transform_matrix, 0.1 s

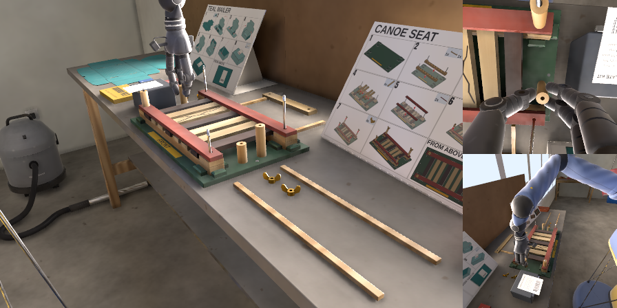R 710 180 899, -1 0 -100, 0 100 0, 14, tips 0 -18 177, 15 20 179, -15 18 178. Base. Camera 256 -957 1244, 42 80 -43, 86 -50 -8
matrix: -1.000 -0.005 -0.007 0.710 -0.005 1.000 -0.002 0.180 0.007 -0.002 -1.000 0.899; gripper: 0.014; thumb: 0.000 -0.018 0.177; index: 0.015 0.020 0.179; middle: -0.015 0.018 0.178
base: 0.000 0.000 0.000

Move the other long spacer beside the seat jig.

matrix: -1.000 -0.005 -0.007 0.710 -0.005 1.000 -0.002 0.180 0.007 -0.002 -1.000 0.898; gripper: 0.038; thumb: 0.000 -0.032 0.176; index: 0.015 0.032 0.178; middle: -0.015 0.030 0.178
